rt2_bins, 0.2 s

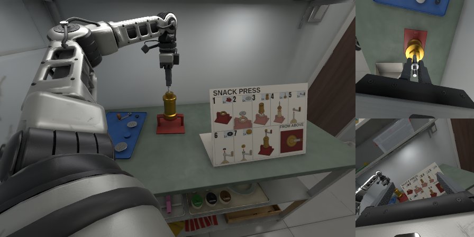R 407 -124 1218, 68 73 -7, 68 -67 -31, 110. L 421 513 1031, 0 0 -100, 70 71 0, 17. Base. Head 50 36. Camera 96 67 1232, 52 62 -59, 76 -64 0

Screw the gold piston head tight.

0 128 128 128 128 128 128 0 128 128 128 128 128 125 255 128 128 128 128 128
